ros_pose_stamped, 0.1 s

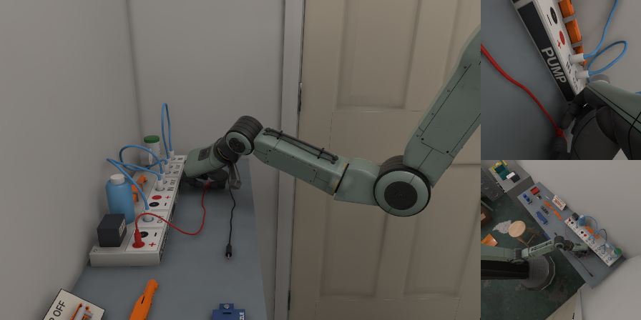R 715 10 3, 24 -54 -81, 93 37 3, 6, tips 22 39 128, 24 74 130, 8 52 89, -14 49 79. Base. Camera 105 768 467, 51 -77 -37, -84 -55 0
pose: {position: {x: 0.7151, y: 0.0097, z: 0.0028}, orientation: {x: 0.535, y: 0.785, z: -0.163, w: 0.265}}
gripper: {position: 0.0056}
thumb: {thumb_x: 0.0217, thumb_y: 0.0386, thumb_z: 0.1282}
index: {index_x: 0.0238, index_y: 0.0741, index_z: 0.1299}
middle: {middle_x: 0.0082, middle_y: 0.0524, middle_z: 0.0887}
ring: {ring_x: -0.0135, ring_y: 0.0486, ring_z: 0.0791}
base: {forward: 0.0000, left: 0.0000, turn_left: 0.000}

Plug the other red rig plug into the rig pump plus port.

pose: {position: {x: 0.7142, y: 0.0103, z: -0.0029}, orientation: {x: 0.534, y: 0.786, z: -0.165, w: 0.263}}
gripper: {position: 0.0005}
thumb: {thumb_x: 0.0217, thumb_y: 0.0426, thumb_z: 0.1292}
index: {index_x: 0.0238, index_y: 0.0710, index_z: 0.1309}
middle: {middle_x: 0.0082, middle_y: 0.0528, middle_z: 0.0889}
ring: {ring_x: -0.0135, ring_y: 0.0486, ring_z: 0.0801}
